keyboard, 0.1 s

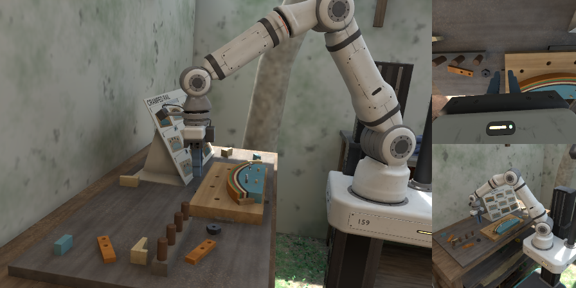R -25 303 896, 9 100 0, 10 -1 99, 17. Base. Camera 457, 2 25 97, 100 -7 0

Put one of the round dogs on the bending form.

> a7 f3 s17 q7 j1
